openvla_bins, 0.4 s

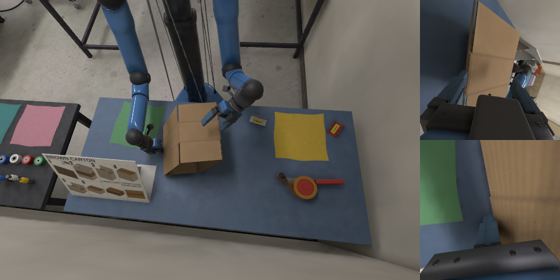R -264 55 1117, 34 31 89, 94 -18 -29, 0. L 15 -64 866, -62 51 59, -75 -18 -64, 94. Base. Camera 1067, -6 -34 -94

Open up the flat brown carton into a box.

128 128 128 128 132 127 1 125 128 126 128 127 128 255 128 128 128
